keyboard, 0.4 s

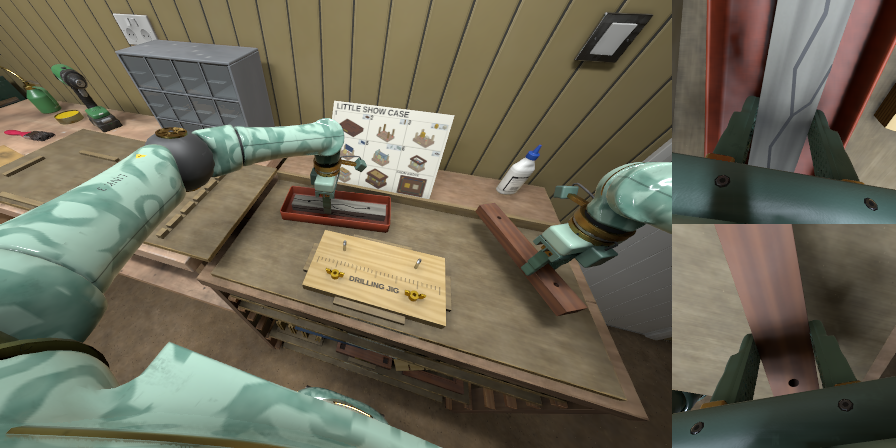R 426 415 232, 1 100 0, 98 -1 18, 43. L -20 473 476, 1 100 -1, -17 -1 -98, 43. Base. Head 17 50. Camera 524, 0 77 64, 100 0 0

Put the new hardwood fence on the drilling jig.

R> a75 f1 w22 q15 x10 L> a1 f7 z13
